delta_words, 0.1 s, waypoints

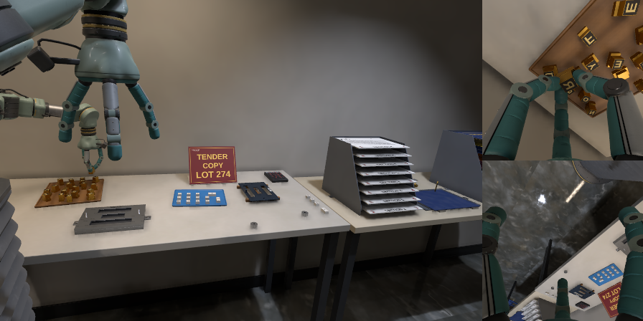R -203 108 444, 0 100 0, -43 0 90, 142, tips 0 -82 147, 71 41 147, -71 41 147. L -649 428 1186, 0 100 0, 14 0 -99, 10, tips 0 23 149, 6 -6 145, -6 -6 145. Base. Camera 519, 2 29 96, 100 -6 0

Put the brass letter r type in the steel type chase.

R near 1 tipaway 0 L right 25 up 1 near 42 tipnear 1 ccw 22 close 10t500472486i488517489m512517489 B500500500
